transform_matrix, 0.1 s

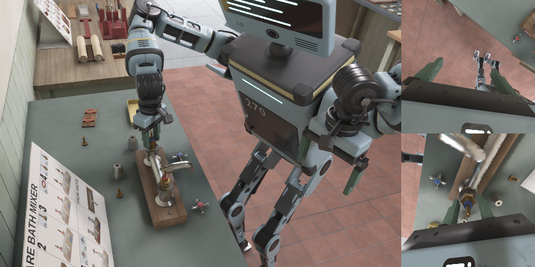R 458 -171 131, 0 0 -100, 94 33 0, 41. L 339 351 342, 0 0 -100, 0 -100 0, 110. Base. Camera 900 587 850, -51 -60 -62, -79 62 5
right matrix: -0.335 0.942 -0.002 0.458 0.942 0.335 0.004 -0.171 0.005 -0.001 -1.000 0.131; gripper: 0.041
left matrix: 1.000 0.000 0.000 0.339 0.000 -1.000 0.001 0.351 0.000 -0.001 -1.000 0.342; gripper: 0.110
base: 0.000 0.000 0.000

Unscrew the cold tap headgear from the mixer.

right matrix: -0.342 0.940 -0.003 0.458 0.940 0.342 0.004 -0.171 0.005 -0.001 -1.000 0.131; gripper: 0.001
